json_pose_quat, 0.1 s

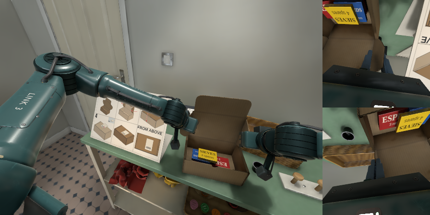R 543 -129 160, 70 11 -71, -16 99 0, 2. L 545 100 159, 68 -9 -73, 15 99 2, 24. Base. Camera 112 35 508, 79 33 -51, 38 -92 0
{"right": {"position": [0.543, -0.129, 0.160], "rotation": [0.380, -0.073, 0.922, 0.029], "gripper": 0.002}, "left": {"position": [0.545, 0.100, 0.159], "rotation": [0.367, 0.076, 0.927, -0.017], "gripper": 0.024}, "base": [0.000, 0.000, 0.000]}

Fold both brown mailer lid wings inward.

{"right": {"position": [0.543, -0.128, 0.159], "rotation": [0.376, -0.067, 0.924, 0.025], "gripper": 0.000}, "left": {"position": [0.544, 0.099, 0.159], "rotation": [0.377, 0.064, 0.924, -0.023], "gripper": 0.000}}
